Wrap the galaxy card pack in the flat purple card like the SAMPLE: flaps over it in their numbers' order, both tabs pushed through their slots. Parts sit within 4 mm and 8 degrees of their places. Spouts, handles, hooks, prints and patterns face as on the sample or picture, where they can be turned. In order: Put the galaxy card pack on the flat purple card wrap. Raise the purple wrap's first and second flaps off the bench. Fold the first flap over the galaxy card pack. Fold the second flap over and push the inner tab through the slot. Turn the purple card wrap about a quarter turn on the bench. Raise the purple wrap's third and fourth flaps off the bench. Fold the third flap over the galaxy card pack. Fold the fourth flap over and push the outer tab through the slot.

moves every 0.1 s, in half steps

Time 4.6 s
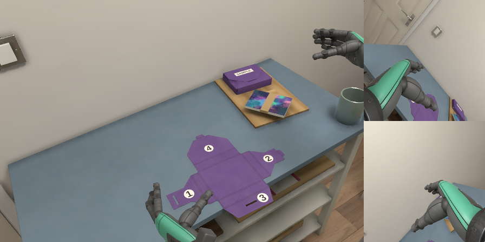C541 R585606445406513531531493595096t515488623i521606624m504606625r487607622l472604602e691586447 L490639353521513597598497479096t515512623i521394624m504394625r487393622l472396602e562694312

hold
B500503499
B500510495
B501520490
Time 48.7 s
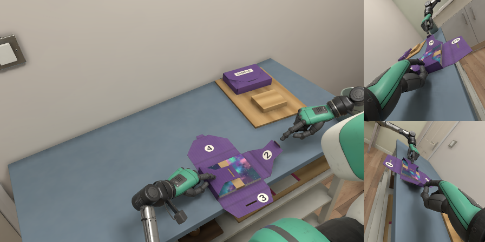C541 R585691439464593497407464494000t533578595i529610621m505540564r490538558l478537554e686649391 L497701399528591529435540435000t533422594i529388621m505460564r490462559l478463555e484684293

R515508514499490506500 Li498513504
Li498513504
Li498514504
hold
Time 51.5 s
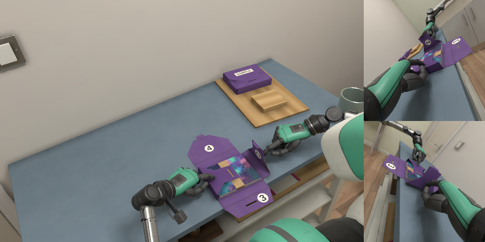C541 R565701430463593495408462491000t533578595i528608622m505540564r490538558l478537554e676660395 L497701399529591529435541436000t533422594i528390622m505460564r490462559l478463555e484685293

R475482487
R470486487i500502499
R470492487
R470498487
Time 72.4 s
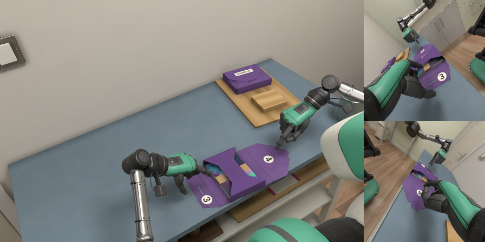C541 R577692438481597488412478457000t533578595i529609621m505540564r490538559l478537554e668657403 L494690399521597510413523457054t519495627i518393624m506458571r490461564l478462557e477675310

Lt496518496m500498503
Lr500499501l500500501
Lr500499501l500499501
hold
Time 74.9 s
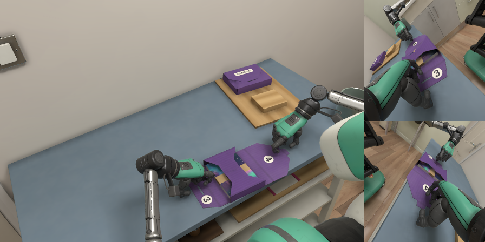C541 R574702437493600494410491456024t517522607i516578609m506543574r490540566l478539560e664658405 L497701400509599504411510457028t516483608i516424608m506456574r490460566l479461559e478677312

Rt500501499i500499499 Lt500500498i500500499m500500499r499500500
Rt500502499i500499500m500500499r500500499l501500499 Lt500498499i500501499m500500501
Rt499497500i500498500m500501500r499500500l501500500 Lt501491497i502509496m500500499r500500499l500500499
Rt500501500i500498498 Lt500498499i500502499m500500501r500500501l501500500
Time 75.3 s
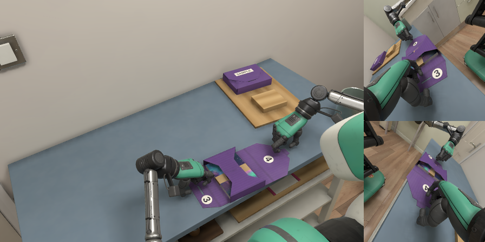C541 R574702437493600494410491456022t516522606i516575608m506544574r490540566l479539559e664658405 L497700400509599504411510457020t516478606i517429607m506456574r490460565l478461559e478677312

Ri500496499 Lt501496499i501505499m500500499r500500499
Rt501500500i500498499 Lt500503500i499497501m500500501r500500501l500500501
Rt501502499i501496499m500500498r500500498l500500498 Lt500502501
R500500500t500501500i500497500m500499500r501500500l500499500
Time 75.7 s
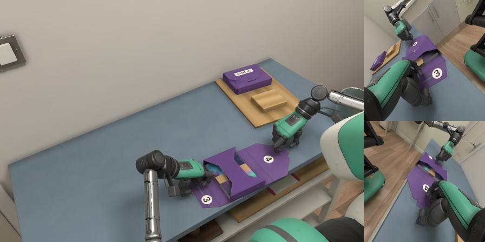C541 R574702437493600494410491456019t517523606i517571607m506544574r490540565l479539559e664658405 L497700400509599504411510457022t516479606i517427607m506456574r490460566l478461560e478677312

R498506499i500498500m500499499r501500500l500500499 L500506500
R497516498t500498501i500500501m500500501r500500501l500500501 L502514501i500499500
R497518498t500499500i500499500 L504518500
R498514499i500500501 L503514499
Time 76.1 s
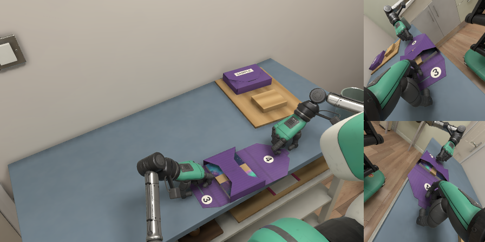C541 R573705437493600494410491456019t517523606i517570607m506544574r490540566l478539559e664659404 L497703401509599504411510456023t516480607i517426607m506456575r490460566l478461560e479677311

R498508499t500501500 L502508501
R498506499
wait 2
R497504498i500500499 L503504502
R493504496 L508504502
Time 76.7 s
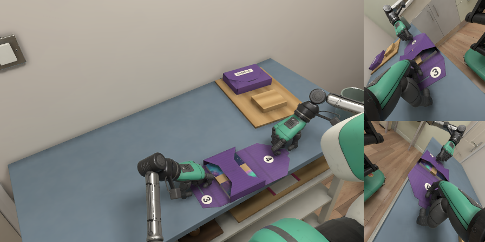C541 R573705437493600495410492456019t517523606i517570608m506544574r490540566l478539559e664660404 L497703401509600504411510456023t516480606i517426607m506456575r490460566l478461560e479677311

R490504497 L508504502
R492504498t500500501 L506504501
R495504497 L505504503
R495504497501500498500 L505504503
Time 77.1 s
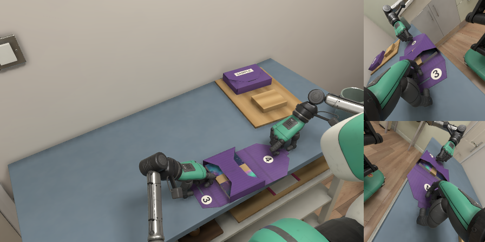C541 R572705436493600495410492456019t517524606i517570607m506544574r490540566l478539559e663660405 L498703401509600504411510456024t516480606i517426607m506456575r490460566l478461560e479678312

R493500496505500487500t501501501
R491498495513498475500
R491496495515498472500
R491494495514500473500
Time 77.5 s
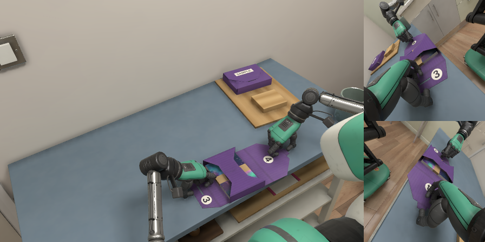C541 R572705436508600502411508456020t517522608i517570607m506544574r490540566l478539559e660658407 L498703401509600504411510456024t517481607i517426607m506456575r490460566l478461560e479678312

R491496495511500478500t500503499i500500501
R490496494506500485500
R488498493504500493500t500504498i500501501
R485500494t499505498
